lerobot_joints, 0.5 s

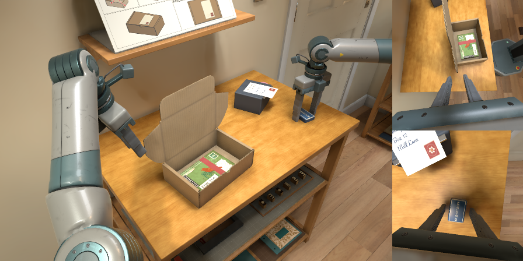R joints 113 70 -111 103 -82 89 -128, 545 -480 12, 0 0 -100, -34 -94 0, 75. L joints 96 26 -64 64 99 -106 -51, 721 157 181, -2 -34 -94, -100 8 0, 36. Torso joints 530. Base. Camera 224 455 668, 54 -57 -62, -74 -67 -3
{"right_j1.pos": 113.1, "right_j2.pos": 69.7, "right_j3.pos": -110.9, "right_j4.pos": 103.1, "right_j5.pos": -82.2, "right_j6.pos": 88.8, "right_j7.pos": -128.1, "right_grip.pos": 58, "left_j1.pos": 96.2, "left_j2.pos": 26.1, "left_j3.pos": -64.2, "left_j4.pos": 64.1, "left_j5.pos": 99.3, "left_j6.pos": -105.8, "left_j7.pos": -50.9, "left_grip.pos": 28, "t1.pos": 530.2, "forward.pos": 0.0, "left.pos": 0.0, "turn_left.pos": 0.0}

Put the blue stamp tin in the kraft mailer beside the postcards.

{"right_j1.pos": 113.1, "right_j2.pos": 69.6, "right_j3.pos": -110.9, "right_j4.pos": 102.9, "right_j5.pos": -82.1, "right_j6.pos": 88.8, "right_j7.pos": -128.3, "right_grip.pos": 14, "left_j1.pos": 96.2, "left_j2.pos": 26.1, "left_j3.pos": -64.2, "left_j4.pos": 64.0, "left_j5.pos": 99.3, "left_j6.pos": -105.8, "left_j7.pos": -51.0, "left_grip.pos": 28, "t1.pos": 530.2, "forward.pos": 0.1, "left.pos": 0.0, "turn_left.pos": 0.0}
